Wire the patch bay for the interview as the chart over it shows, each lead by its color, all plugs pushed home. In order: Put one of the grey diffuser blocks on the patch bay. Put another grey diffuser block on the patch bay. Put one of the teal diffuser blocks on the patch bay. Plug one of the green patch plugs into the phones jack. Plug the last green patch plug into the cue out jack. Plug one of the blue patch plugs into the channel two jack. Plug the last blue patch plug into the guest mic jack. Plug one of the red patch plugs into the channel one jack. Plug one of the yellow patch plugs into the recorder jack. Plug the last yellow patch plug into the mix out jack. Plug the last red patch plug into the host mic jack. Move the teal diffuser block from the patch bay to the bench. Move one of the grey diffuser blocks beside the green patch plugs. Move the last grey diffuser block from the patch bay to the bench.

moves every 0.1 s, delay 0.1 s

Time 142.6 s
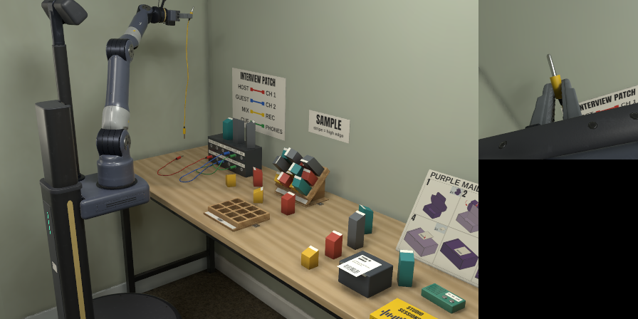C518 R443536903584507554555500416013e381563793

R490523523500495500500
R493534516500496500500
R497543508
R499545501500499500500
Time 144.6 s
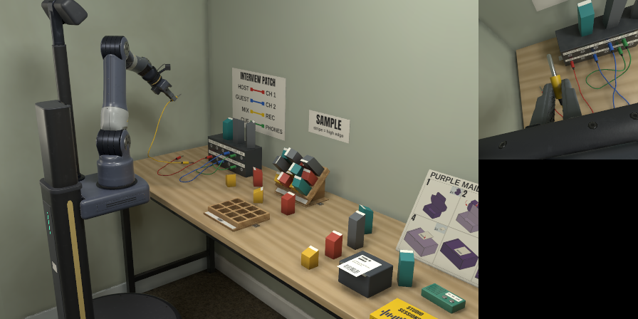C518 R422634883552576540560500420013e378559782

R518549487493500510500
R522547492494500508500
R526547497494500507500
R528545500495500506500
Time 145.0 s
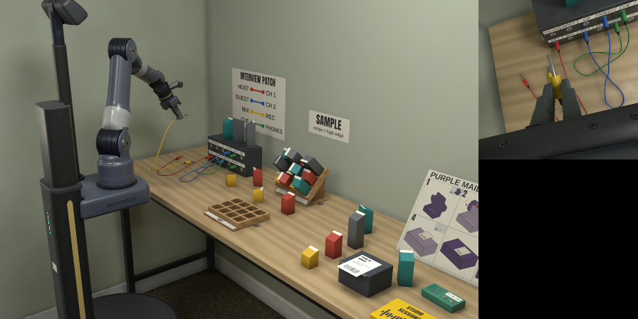C518 R429653879542585532560500420013e384562789

R529544501496500506500
R529542502496501506500
R529543502496500506500
R527543503496500505500
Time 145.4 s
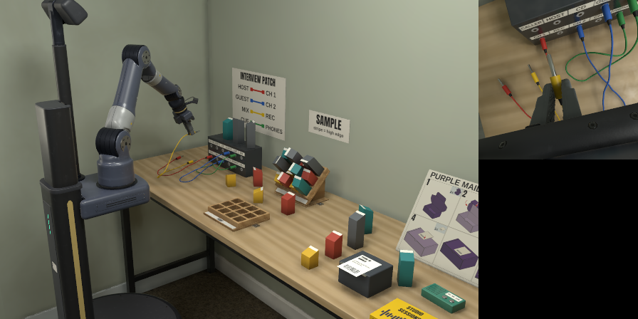C518 R443676880532592524560500420013e394570803

R525542504497500504500
R521540506498500502500
R518539508
R514532508
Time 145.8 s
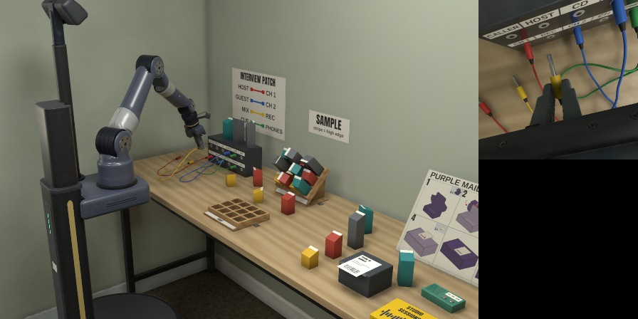C518 R453695883527594520560500420013e405582814

R510524506501500500500
R505514503
R502505500
R500499499
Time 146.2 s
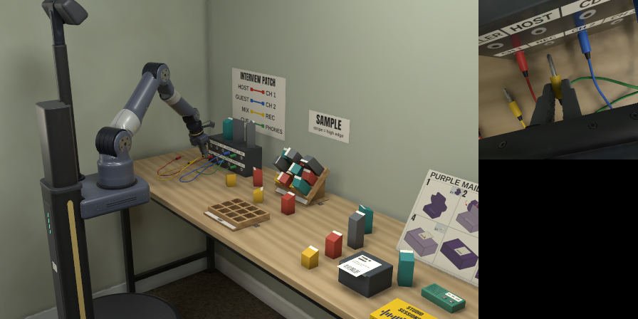C518 R457704886527594521560500420013e410590821

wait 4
R500499498
hold
hold
R502509500
R505519501499500500500
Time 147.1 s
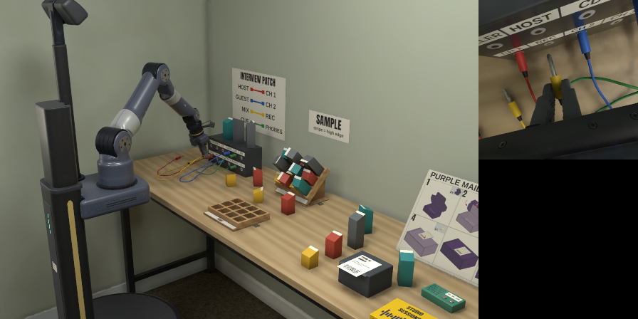C518 R457704886527594521560500420013e411591821

R509517504
R512509507
R511503507
R508500505
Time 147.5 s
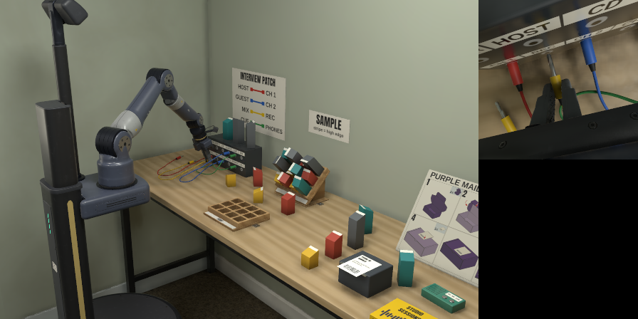C518 R461711888527594520560500420013e414597824

R505499503
hold
hold
R504499502
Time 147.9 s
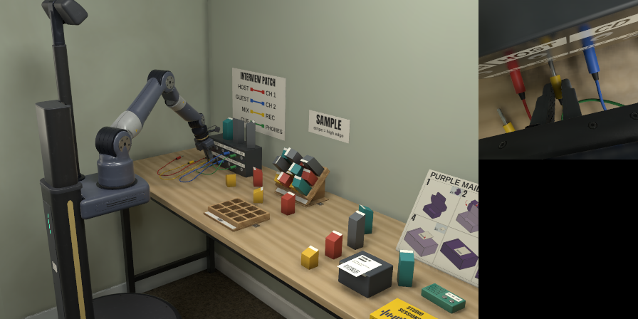C518 R463711890527594520560500420013e415599825

R508498505
R511499507
R511499507
R511499507
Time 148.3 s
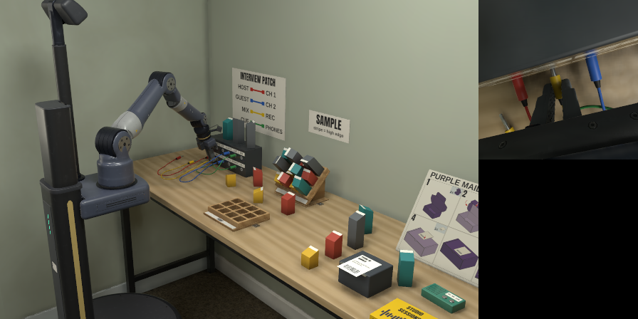C518 R465711891526595519560499420013e416601825

R511499507
R508499505
R505499503
R502499500
